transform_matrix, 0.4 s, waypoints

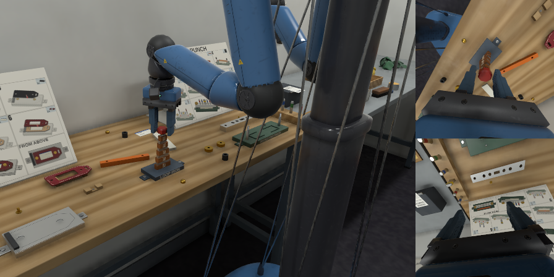R 396 -295 1078, 25 0 -97, 0 100 0, 94. L 272 232 975, 0 0 -100, 85 53 0, 39. Base. Camera -496 765 1380, 67 -62 -42, -66 -75 4
right matrix: -0.968 -0.002 0.250 0.396 -0.002 1.000 -0.002 -0.295 -0.250 -0.003 -0.968 1.078; gripper: 0.094
left matrix: -0.529 0.848 0.002 0.272 0.848 0.529 0.001 0.232 0.000 0.002 -1.000 0.975; gripper: 0.039
base: 0.000 0.000 0.000

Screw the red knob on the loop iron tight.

right matrix: -0.968 -0.002 0.250 0.396 -0.002 1.000 -0.003 -0.295 -0.250 -0.003 -0.968 1.077
left matrix: -0.996 0.087 0.000 0.271 0.087 0.996 0.003 0.233 0.000 0.003 -1.000 0.975
